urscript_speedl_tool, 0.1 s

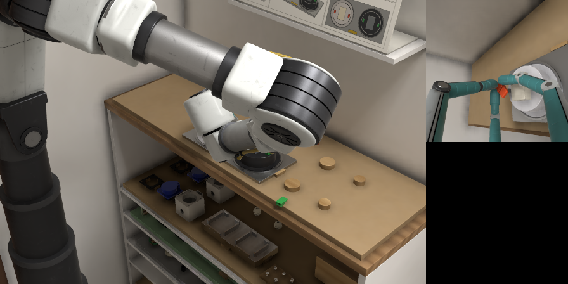R -4 713 1252, 5 46 88, -14 88 -45, 6, tips 0 -5 197, 11 2 198, -11 2 198. Base. Camera 1688, -1 55 84, 100 2 0

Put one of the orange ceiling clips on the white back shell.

speedl(in_tool([-0.021, 0.036, -0.056, -0.47, 0.07, 1.44]), a=5)
rq_move(255)
set_thumb([0.000, 0.000, 0.000])
set_index([0.000, 0.000, 0.000])
set_middle([0.000, 0.000, 0.000])
set_base([0.000, 0.000, 0.00])
